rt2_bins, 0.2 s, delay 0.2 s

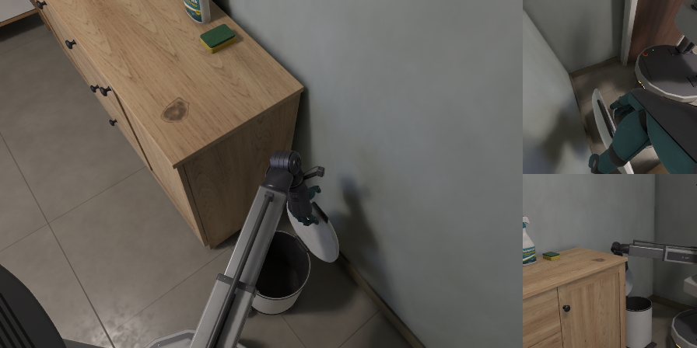R 573 482 645, 62 12 -77, -36 -83 -42, 85, tips 15 -2 122, 21 100 120, 4 97 123, -12 102 119, -28 98 100. Camera 242 78 1726, 16 46 -87, 96 -29 2

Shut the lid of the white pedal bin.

0 128 128 115 128 128 127 26 128 128 128 128 127 128 128 128 128 128 127 128 128 128 128
